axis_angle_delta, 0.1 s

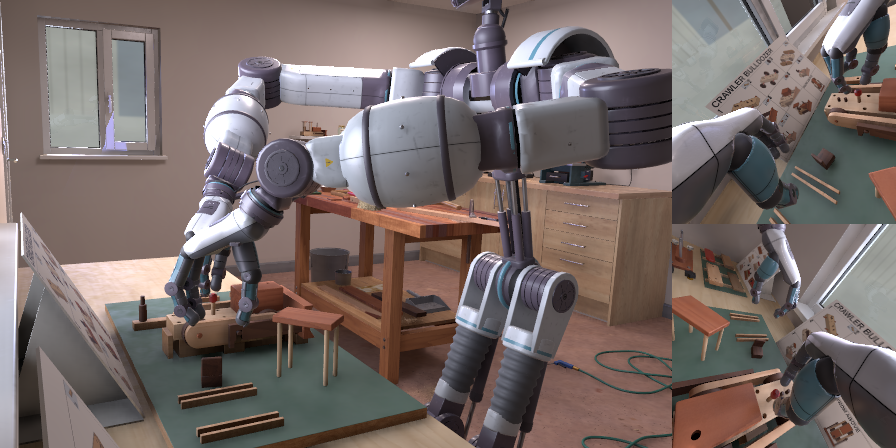R 704 -4 143, 2 5 -100, 71 70 5, 10, tips 21 36 153, 23 79 155, 9 54 82. L 758 231 162, 0 0 -100, -80 60 0, 53, tips 21 -20 153, 33 -93 154, 9 -94 154. Base. Camera 1010 1079 437, -46 -87 -15, -89 46 3

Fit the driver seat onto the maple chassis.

right position: 0.6 -2.6 3.3; rotation: -0.10 0.10 0.99 3.5; gripper: 1.2; thumb: 0.0 -0.1 0.0; index: 0.0 0.1 0.0; middle: -0.1 0.0 0.5
left position: -0.1 -0.7 -0.6; rotation: 0.02 -0.02 1.00 14.5; gripper: 3.5; thumb: 0.0 -0.9 0.0; index: 0.0 1.1 0.0; middle: 0.0 1.2 0.0
base: 0.0 0.0 0.0
